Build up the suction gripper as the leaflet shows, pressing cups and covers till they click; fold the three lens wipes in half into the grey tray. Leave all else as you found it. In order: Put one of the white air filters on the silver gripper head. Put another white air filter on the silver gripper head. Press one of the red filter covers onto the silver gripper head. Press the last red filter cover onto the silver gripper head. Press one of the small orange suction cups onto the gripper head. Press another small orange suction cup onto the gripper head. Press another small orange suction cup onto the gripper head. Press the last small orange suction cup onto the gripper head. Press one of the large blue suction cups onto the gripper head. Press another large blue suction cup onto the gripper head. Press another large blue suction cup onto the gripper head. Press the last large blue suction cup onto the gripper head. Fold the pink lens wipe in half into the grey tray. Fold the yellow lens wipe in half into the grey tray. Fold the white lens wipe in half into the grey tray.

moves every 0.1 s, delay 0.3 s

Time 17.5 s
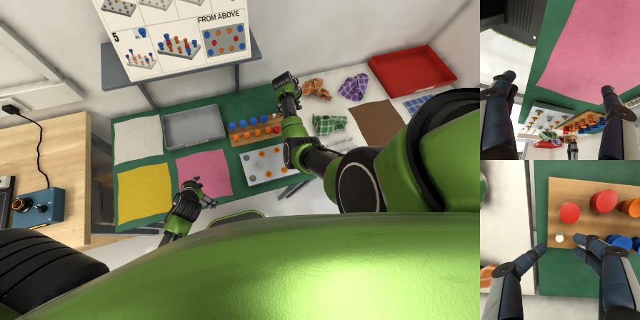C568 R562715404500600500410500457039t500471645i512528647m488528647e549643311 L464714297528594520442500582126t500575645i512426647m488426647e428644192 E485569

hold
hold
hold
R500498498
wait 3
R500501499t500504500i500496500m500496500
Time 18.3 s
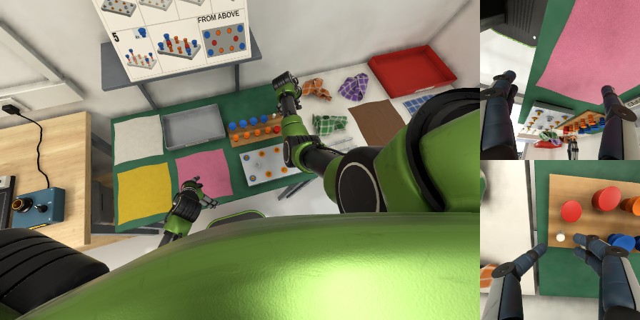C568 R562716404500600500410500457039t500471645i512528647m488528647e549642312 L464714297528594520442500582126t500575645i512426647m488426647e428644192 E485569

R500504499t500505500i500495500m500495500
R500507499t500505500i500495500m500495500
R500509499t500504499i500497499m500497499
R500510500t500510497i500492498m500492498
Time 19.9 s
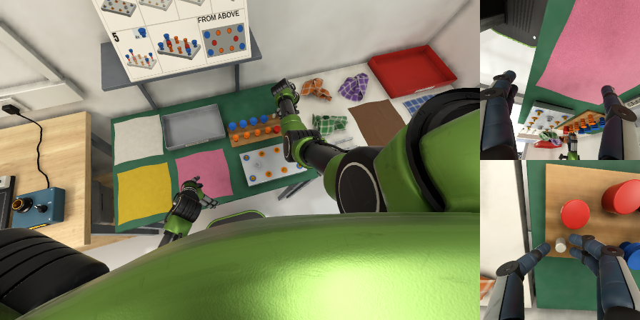C568 R562726405500600500410500457027t500477645i512522646m488522646e549640316 L464714297528594520442500582126t500575645i512426647m488426647e428644192 E485569

hold
Rt500505500i500496500m500496500
Rt500505500i500496500m500496500
Rt500505500i500496500m500496500
Rt500505500i500496500m500496500
Rt500505500i500496500m500496500
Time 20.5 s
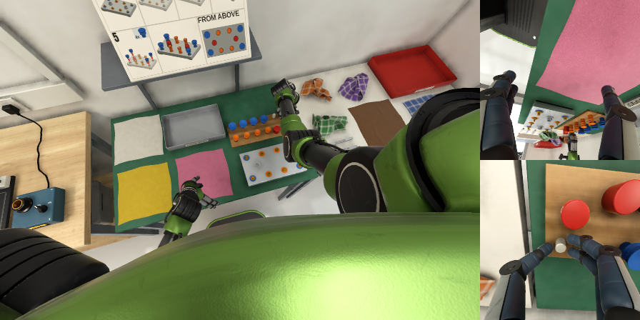C568 R562726405500600500410500457019t500482646i512518646m488518646e549640316 L464714297528594520442500582126t500575645i512426647m488426647e428644192 E485569

Rt500505500i500496500m500496500
Rt500500499i500496500m500501500
Rt500502499i500500501m500499500
Rt500506498i500498499m500496499
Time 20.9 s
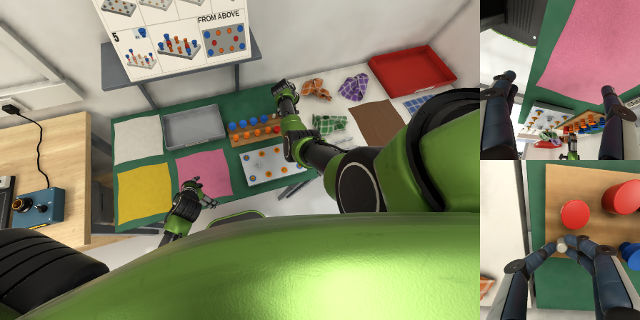C568 R562726404500600500410500457011t500486646i512514646m488515646e549640316 L464714297528594520442500582126t500575645i512426647m488426647e428644192 E485569

Rt500510497i500495498m500492498
hold
Ri500494497m500492497
Rt500507497
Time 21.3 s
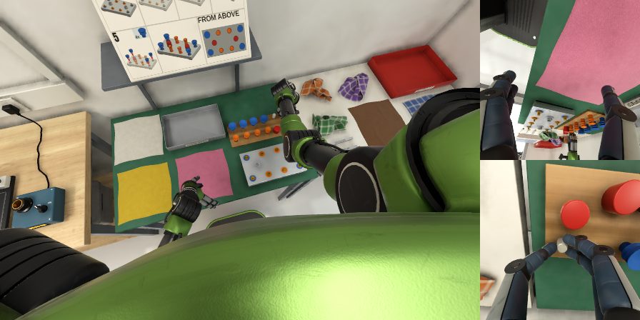C568 R562726405500600500410500457008t500488645i512513647m488515647e549640316 L464714297528594520442500582126t500575645i512426647m488426647e428644192 E485569

hold
Ri500495498
hold
hold
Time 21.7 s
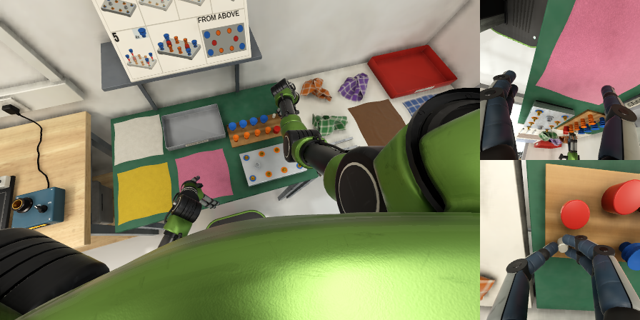C568 R562726404500600500410500457006t500489645i512512646m488514647e549640316 L464714297528594520442500582126t500575645i512426647m488426647e428644192 E485569

R500497499
R500495499
R500491499
R500487499
R500482500
R500478498
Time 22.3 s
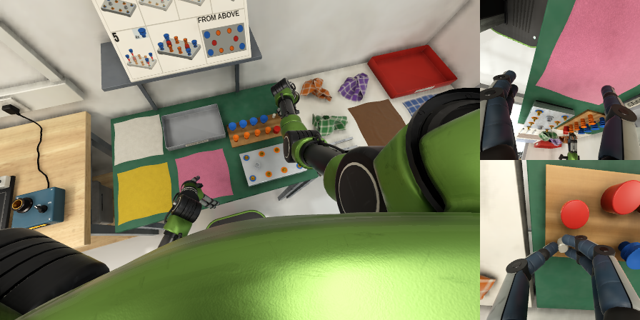C568 R562725404500600500410500457006t500489645i512512646m488514647e549640316 L464714297528594520442500582126t500575645i512426647m488426647e428644192 E485569

R500477493
R500478486
R500480480
R501483476
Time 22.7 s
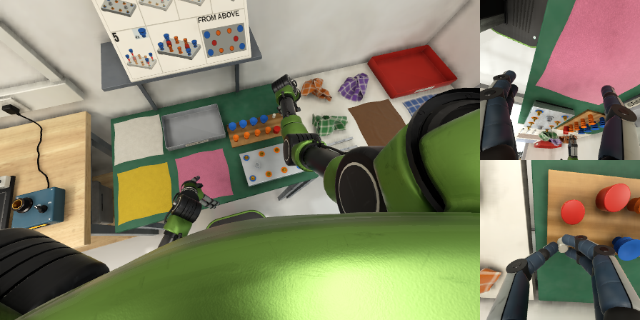C568 R562720405500600500410500457006t500489645i512512646m488514647e549641314 L464714297528594520442500582126t500575645i512426647m488426647e428644192 E485569

R501487474t500508496i500494498m500490496
R500492472t500509496
R500496471500500501500t500510496i500493498m500489496
R500499470
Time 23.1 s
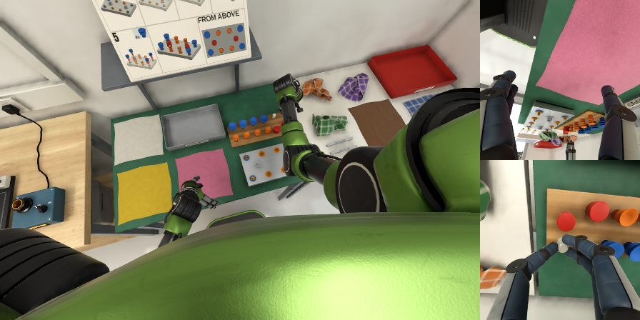C568 R562713398500600500410500457006t500489645i512512646m488514647e549646306 L464714297528594520442500582126t500575645i512426647m488426647e428644192 E485569

R500499470
R500499469500500501500
R500499470
R500500469
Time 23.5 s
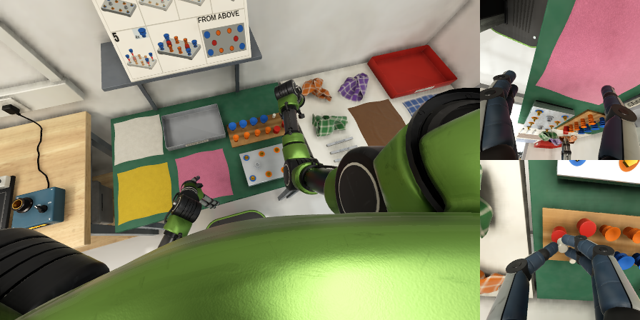C568 R562712389499600500410500457006t500489645i512511646m488514647e550650296 L464714297528594520442500582126t500575645i512426647m488426647e428644192 E485569

R500500469499500501500
R500500469
R500499470500500502500
R500499470
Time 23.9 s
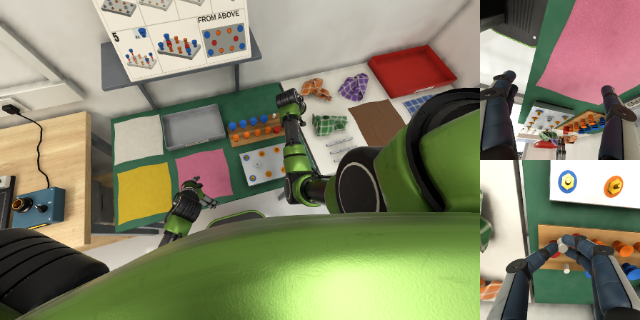C568 R562712379499600501410499457006t500490645i512511646m488514647e550653286 L464714297528594520442500582126t500575645i512426647m488426647e428644192 E485569

R500499470
R500499470
R500499470500500501500
R500500469
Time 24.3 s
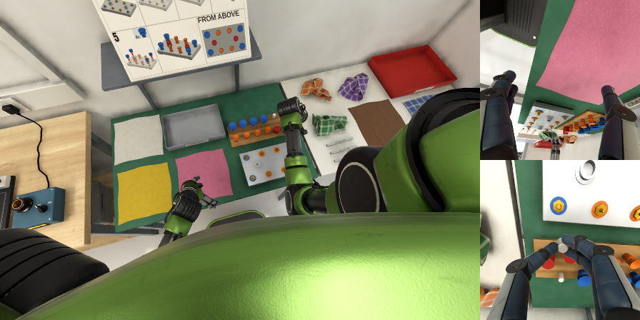C568 R562711369497600501410497457006t500490645i512511646m488514647e551655276 L464714297528594520442500582126t500575645i512426647m488426647e428644192 E485569

R500500469
R500500469499500501500
R500500470
R500501471
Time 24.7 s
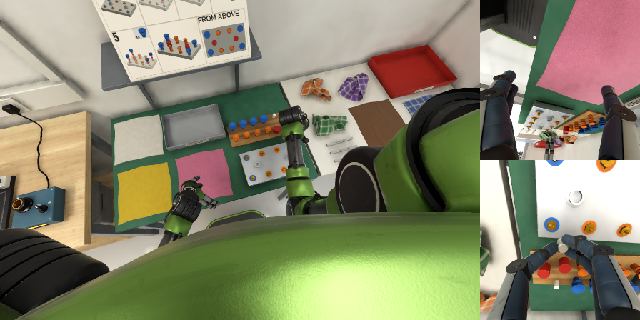C568 R562711359496600501410497457006t500490645i512511646m488514647e551656266 L464714297528594520442500582126t500575645i512426647m488426647e428644193 E485569

R501505473500500501500
R501510476
R501512481
R501511485
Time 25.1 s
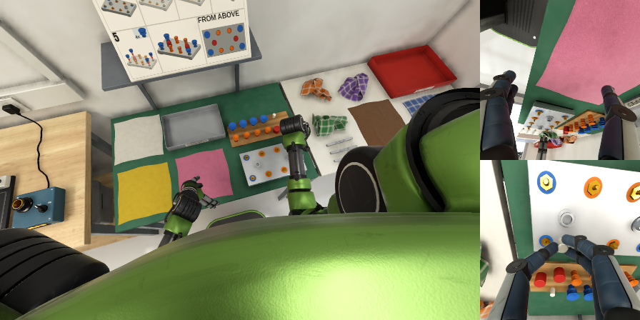C568 R562712350495600500410496457006t500490645i512511646m488514647e551656257 L464714297528594520442500582126t500575645i512426647m488426647e428644193 E485569

R501508489
R501505493 L500500500
hold
hold
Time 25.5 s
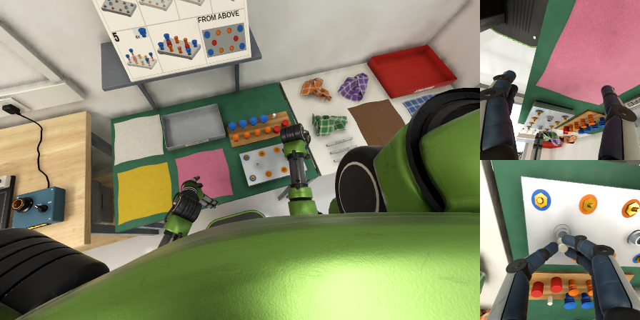C569 R568713339495600500410495457006t500490645i512511646m488514647e557653246 L470712293528594520443500582126t500575645i512426647m488426647e434642189 E485569

R500500499t500509497i500493497m500489495
hold
hold
R500501499
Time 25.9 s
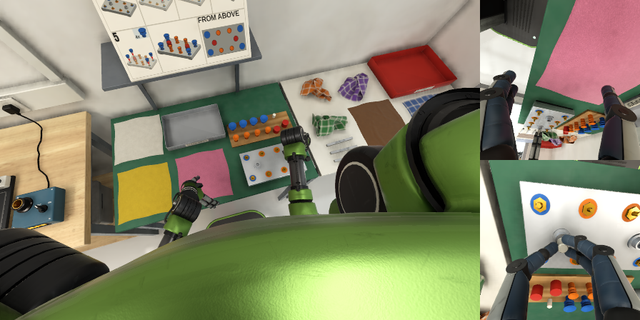C569 R568714338495600500410495457006t500489645i512511646m488514647e557652244 L470712293528594520443500582126t500575645i512426647m488426647e434642189 E485569

R500502499501500501500
hold
R500501499
R500501499
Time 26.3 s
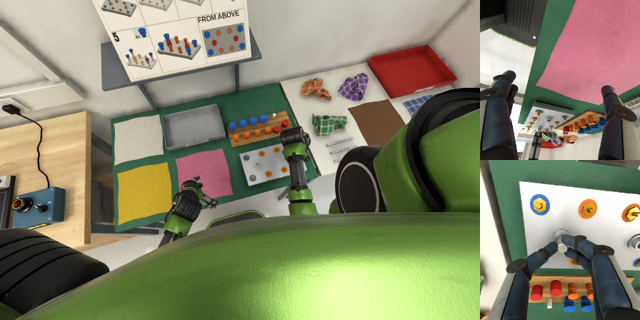C568 R562716342495600500410495457006t500489646i512511646m488513646e551655249 L464714297528594520442500582126t500575645i512426647m488426647e428644193 E485569

R500502499
R500503500
R500504500
R500504500
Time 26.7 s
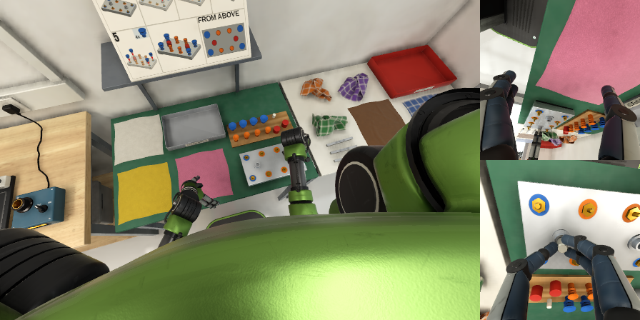C569 R568715338494600501410495457006t500489646i512511646m488513646e557652244 L470712293528594520443500582126t500575645i512426647m488426647e434642189 E485569

R500505499
R500504499
R501504499
hold
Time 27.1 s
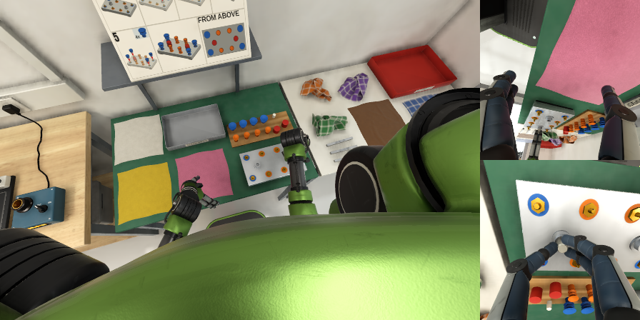C568 R562719342494600501410495457006t500489646i512511646m488513646e551655248 L464714297528594520442500582126t500575645i512426647m488426647e428644193 E485569

hold
R500500500
hold
hold
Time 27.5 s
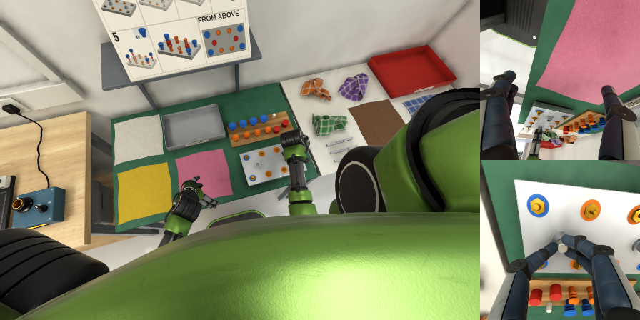C569 R568717338494600501410495457006t500489646i512511646m488513646e557652244 L470712293528594520443500582126t500575645i512426647m488426647e434642189 E485569

hold
Rt500507497i500496498m500492497
Rt500503499i500499499m500497499
Rt500499500i500501500m500501500
Rt500498500i500502500m500502500
Rt500496500i500503500m500503500
Rt500496500i500504500m500504500
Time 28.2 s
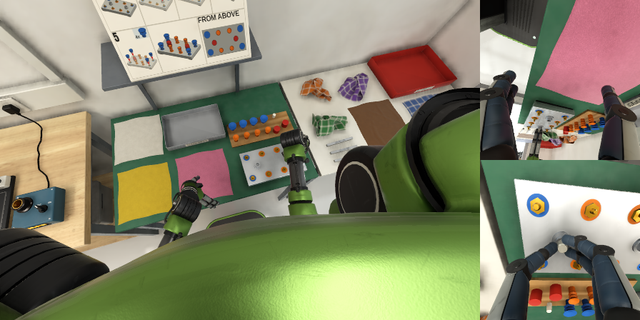C569 R568717338494600501410495457007t500489646i512511646m488514646e557652244 L470712293528594520443500582126t500575645i512426647m488426647e434642189 E485569

Rt500492500i500508501m500507500
Rt500494500i500505501m500504500
Rm500501500
Ri500501500
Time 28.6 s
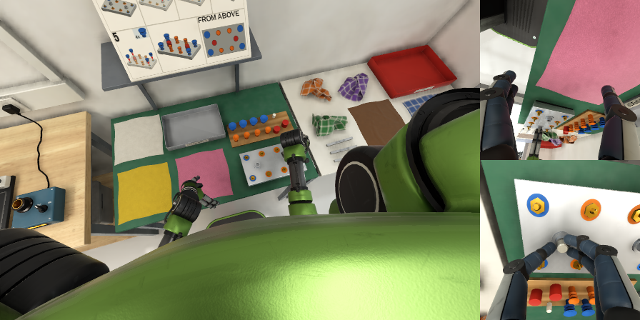C569 R568717338494600501410495457015t500484646i512515646m488518647e557652244 L470712293528594520443500582126t500575645i512426647m488426647e434642189 E485569

hold
Rm500499500
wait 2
R500498499
R500495499
R500491499
R500486500
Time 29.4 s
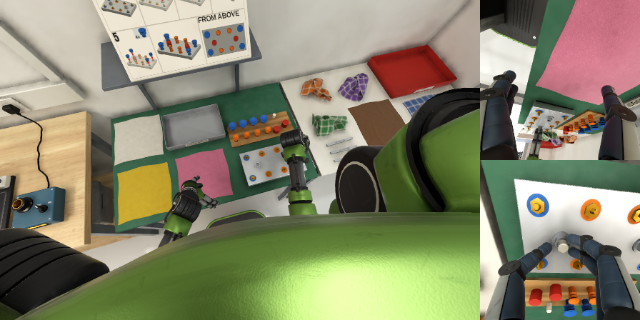C569 R568717338494600501410495457023t500479646i512519647m488520647e557652244 L470712293528594520443500582126t500575645i512426647m488426647e434642189 E485569

R499483504499500500500
R498481508
R496482515498500500500
R494484521497500499500
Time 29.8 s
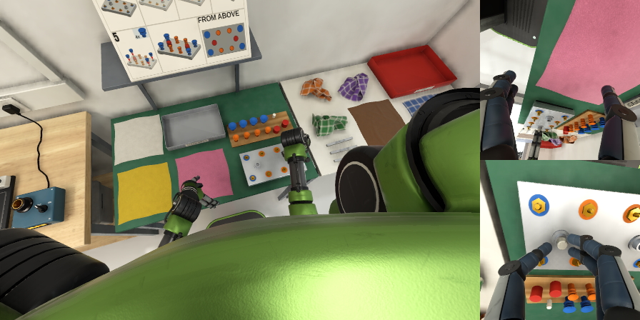C569 R568714338494600501410495457023t500479646i512519647m488520647e557652244 L470712293528594520443500582126t500575645i512426647m488426647e434642189 E485569

R493489526
R493494528
R494497529
R494499529
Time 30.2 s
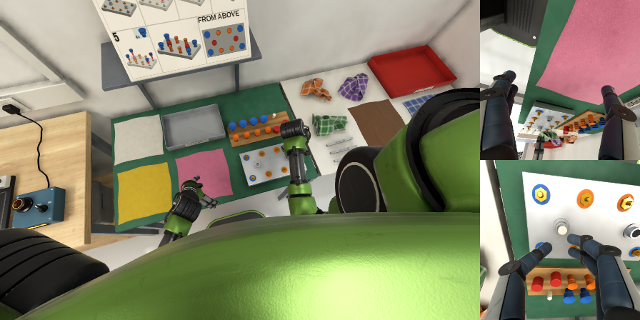C569 R567709343494600499410494457023t500479646i512519647m488520647e557653249 L470712293528594520443500582126t500575645i512426647m488426647e434642189 E485569

R494500529
R494501529500500500500
R494501529
R494500529
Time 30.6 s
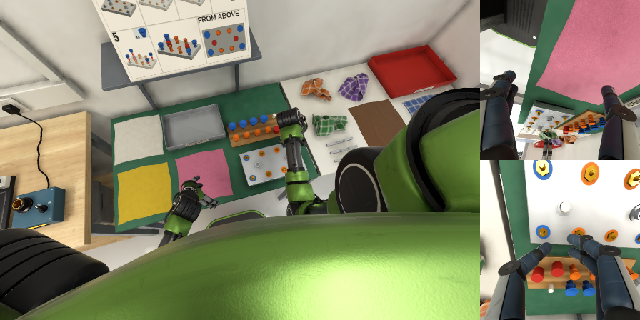C568 R559710356495600498410494457023t500479646i512519647m488520647e551656263 L464714297528594520442500582126t500575645i512426647m488426647e428644193 E485569

R495500529
R495500529
R495500529
R494500530
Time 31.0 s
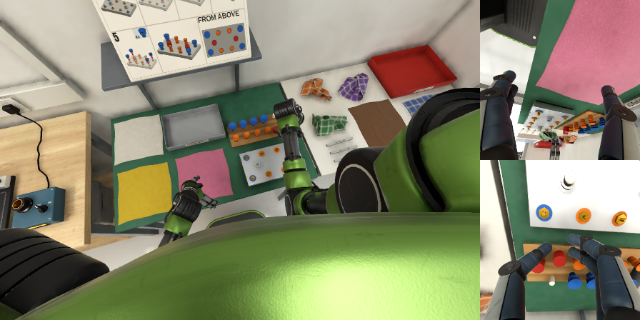C568 R556711367495600497410494457023t500479646i512519647m488520647e550655274 L464714297528594520442500582126t500575645i512426647m488426647e428644193 E485569

R494500530
R494501530
R494501529
R494500528
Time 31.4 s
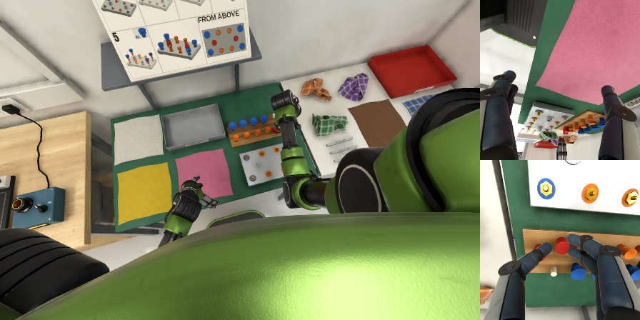C568 R554711377495600497410494457023t500479646i512519647m488520647e549654284 L464714297528594520442500582126t500575645i512426647m488426647e428644192 E485569

R494500528
R494500529
R494503528
R494506527
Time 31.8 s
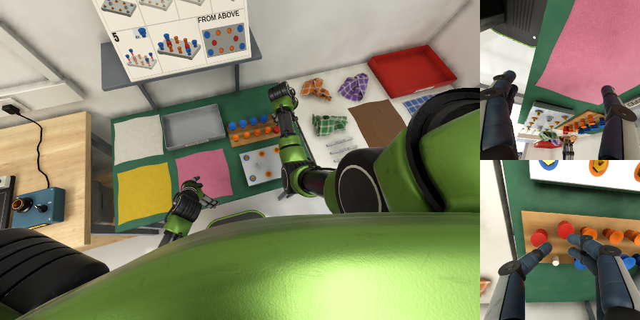C568 R552712387495600497410494457023t500479646i512519647m488520647e548651294 L464714297528594520442500582126t500575645i512426647m488426647e428644192 E485569

R494510525
R494511523
R495511520
R496509516
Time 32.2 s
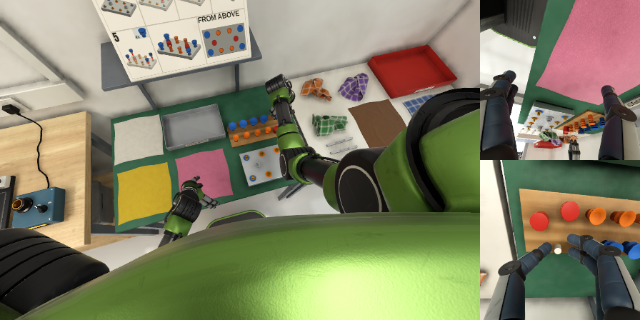C568 R551713395495600497410494457023t500479646i512519647m488520647e547646304 L464714297528594520442500582126t500575645i512426647m488426647e428644192 E485569

R497506511
R498504506
R499502503
hold
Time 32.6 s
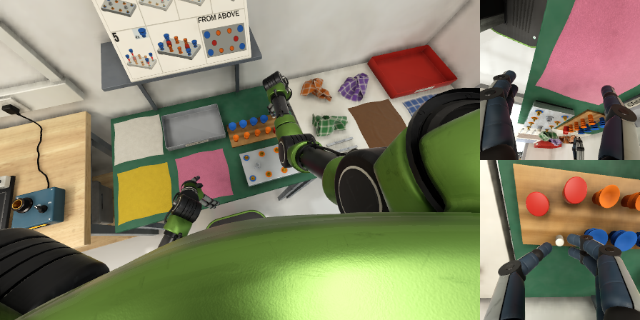C568 R549717403495600497410494457023t500479646i512519647m488520647e545642313 L464714297528594520442500582126t500575645i512426647m488426647e428644192 E485569

R500499500
hold
hold
R500501500
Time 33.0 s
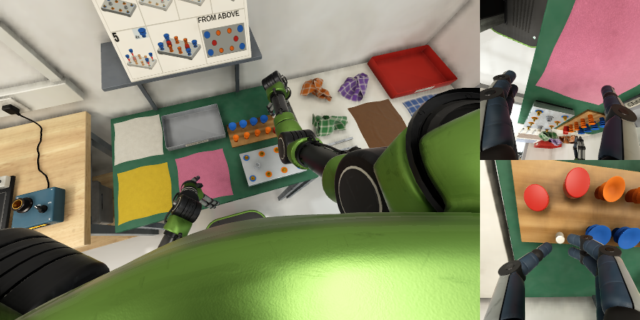C568 R548718405495600497410494457023t500479646i512519647m488520647e545640315 L464714297528594520442500582126t500575645i512426647m488426647e428644192 E485569

R501503500
R501506501
R501508501
R501509501
R501510500
R501510499
